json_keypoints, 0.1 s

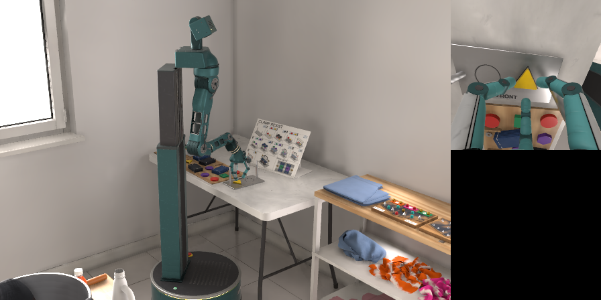R 226 176 52, 0 0 -100, -94 -33 0, 42, tips 0 -30 153, 26 15 152, -25 15 152. Base. Camera 601 -2987 1288, -13 94 -32, 99 14 0
{"arm": {"points": [225.5, 175.4, 171.7, 255.2, 185.8, 51.8, 196.3, 165.2, 51.7], "thumb": [0.0, -29.7, 152.5], "index": [25.8, 14.9, 152.3], "middle": [-25.2, 14.5, 152.2]}, "base": [0.0, 0.0, 0.000]}

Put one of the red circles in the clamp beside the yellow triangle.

{"arm": {"points": [225.6, 175.4, 201.7, 263.8, 188.9, 81.7, 187.6, 162.2, 81.6], "thumb": [0.0, -38.6, 152.5], "index": [34.1, 19.5, 152.3], "middle": [-33.5, 19.1, 152.2]}}
